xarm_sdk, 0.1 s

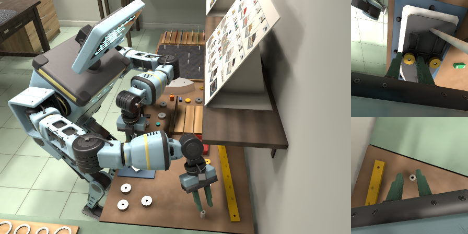R 756 -287 71, 38 -33 -86, -66 -75 -1, 28. L 393 -114 62, 0 0 -100, 97 26 0, 31. Base. Camera 865 -768 862, -31 70 -65, 92 39 -1
right.set_servo_cartesian([756.0, -286.5, 70.7, -179.5, -30.4, -41.4])
right.set_gripper_position(215)
left.set_servo_cartesian([392.5, -114.4, 62.1, 180.0, 0.0, 104.8])
left.set_gripper_position(242)
base.move(0.0, 0.0, 0.0)

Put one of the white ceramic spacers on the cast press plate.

right.set_servo_cartesian([755.4, -286.5, 65.2, -179.5, -30.4, -41.4])
left.set_servo_cartesian([392.5, -114.4, 69.0, 180.0, 0.0, 104.9])
base.move(0.0, 0.1, 0.0)
